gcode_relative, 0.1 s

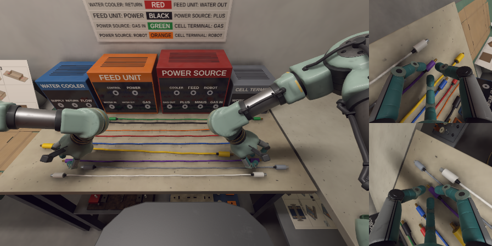R 415 -260 46, 1 -65 -76, -1 76 -65, 22, tips 0 -20 146, 16 9 146, -16 9 146. L 413 415 47, 0 65 -76, 0 76 65, 23, tips 0 19 146, 17 -9 146, -17 -10 145. Base. Head 0 45. Camera 107 1 528, 71 0 -71, 0 -100 0

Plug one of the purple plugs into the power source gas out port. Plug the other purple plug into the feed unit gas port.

T1 G91 G1 X3.4 Y-0.5 Z-5.7 A0.0 B0.0 C0.0 S20.4
T1 M100 (thumb) 0.0 1.5 -1.6
T1 M100 (index) -2.7 -1.9 -1.7
T1 M100 (middle) 2.7 -1.9 -1.7
T2 G91 G1 X3.3 Y4.2 Z-6.3 A0.0 B0.0 C0.0 S16.3
T2 M100 (thumb) 0.0 5.5 3.4
T2 M100 (index) 6.5 -4.2 3.5
T2 M100 (middle) -7.1 -4.3 4.1
